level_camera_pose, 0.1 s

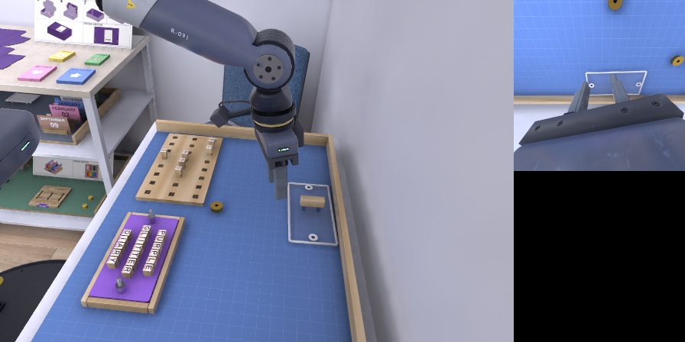R 58 401 501, 13 99 -1, -20 4 98, 40. Base. Camera 518, 3 60 80, 100 -5 0
R514600375513599499480504598040 B500500500

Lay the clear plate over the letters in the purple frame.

R526600380516599499499501600040
